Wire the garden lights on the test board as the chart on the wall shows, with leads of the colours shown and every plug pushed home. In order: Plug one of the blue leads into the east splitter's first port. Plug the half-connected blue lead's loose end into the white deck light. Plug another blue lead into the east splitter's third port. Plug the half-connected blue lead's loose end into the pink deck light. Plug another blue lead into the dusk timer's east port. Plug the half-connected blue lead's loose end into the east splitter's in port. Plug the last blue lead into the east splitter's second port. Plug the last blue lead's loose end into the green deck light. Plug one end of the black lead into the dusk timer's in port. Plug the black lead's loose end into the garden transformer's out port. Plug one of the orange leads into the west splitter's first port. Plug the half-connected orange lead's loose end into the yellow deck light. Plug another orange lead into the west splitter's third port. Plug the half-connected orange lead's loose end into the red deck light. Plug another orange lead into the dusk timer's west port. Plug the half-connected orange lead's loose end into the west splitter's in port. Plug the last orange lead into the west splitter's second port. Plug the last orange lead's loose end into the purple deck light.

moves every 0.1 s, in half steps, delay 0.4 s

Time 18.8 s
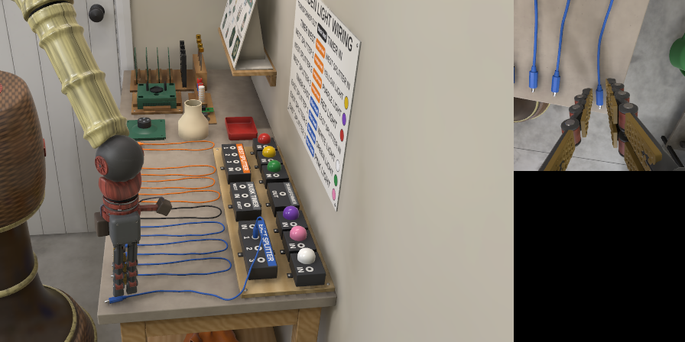C531 R441706465495600498540500408019e390563518

R499500502500500500500
hold
hold
R497500503500500500488
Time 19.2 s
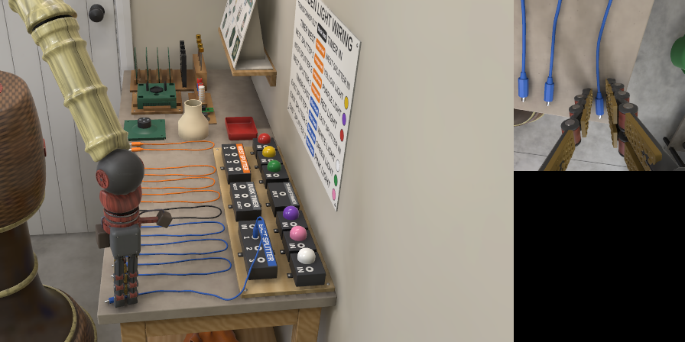C531 R440711465496600498539500408019e391565517

hold
hold
hold
hold
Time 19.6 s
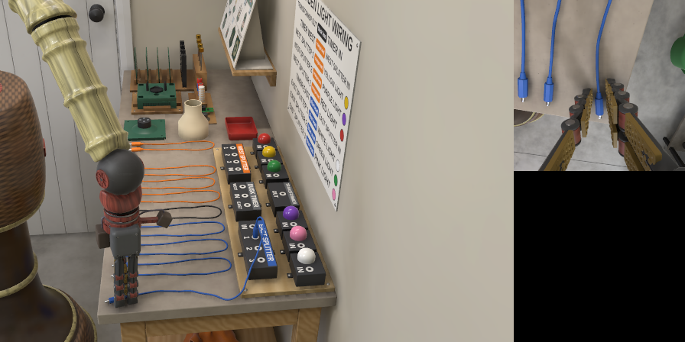C531 R440711465496600498539499408019e391566517

hold
hold
hold
R497490503503500500500
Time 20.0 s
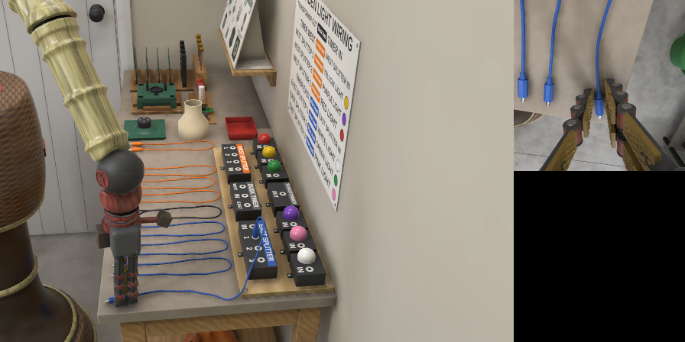C531 R441711465496600497539499408012e391565517

R500476503505500497504
R509452502508502494500
R517428504515504489500
R540412505523506485500
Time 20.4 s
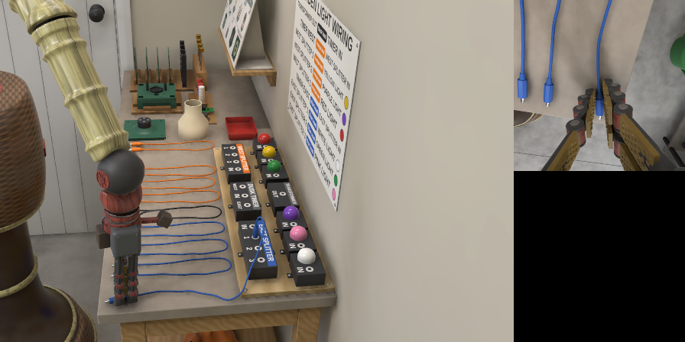C531 R441711465496600497539499408010e391565517

R566408508531508479500
R593410509533510473500
R609416512532514467500
R619424515528516463500
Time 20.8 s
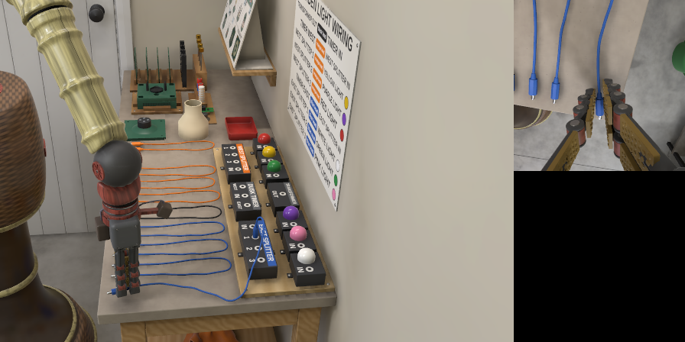C531 R443701466501600505537504407010e387559517

R625434518520516460500
R630446521513516456500
R633458524508518452500
R636470526505518450500
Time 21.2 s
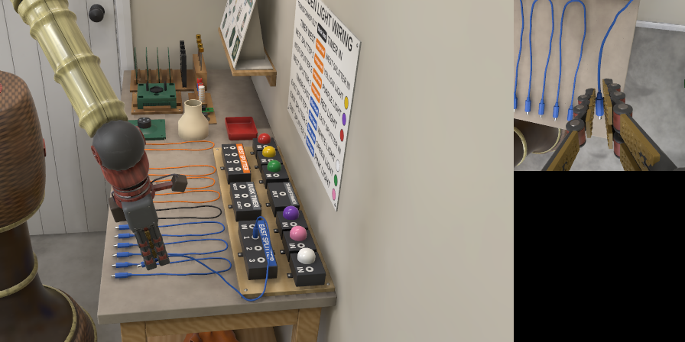C531 R463685468520595524532517407010e388561514

R639478526501516449500
R636486526497516451500
R634490530497516451500
R618504527496514455500
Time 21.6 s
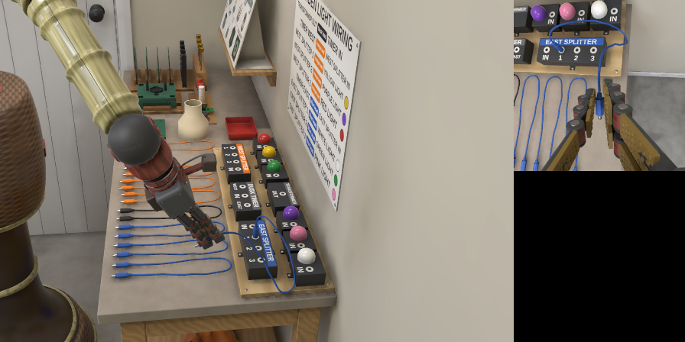C531 R490675472549583528526517405010e391564516

R596526522496512461500
R570550516495510468500
R551568511497508472500
R536564509498506477500
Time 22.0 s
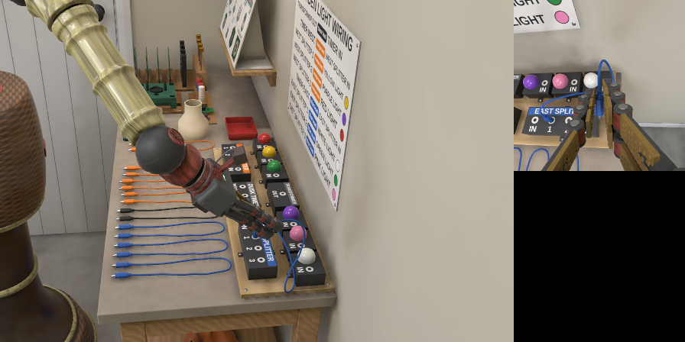C531 R517673477575563521521508402010e398574520

R522550508497504485500
R512524505498502490500
R502508504
Re502524504
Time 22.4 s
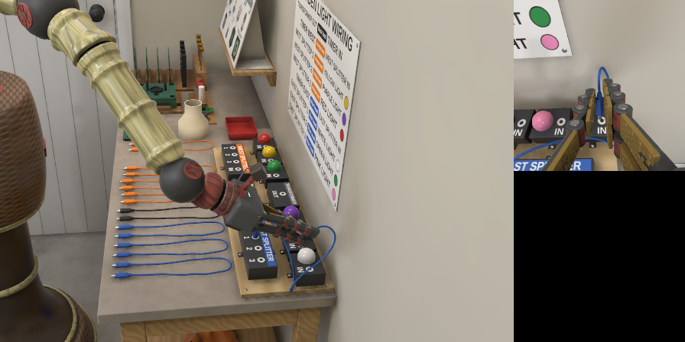C531 R532684479587547515516502401010e403593521

hold
hold
R499512502496500499500
R499526504493500499500
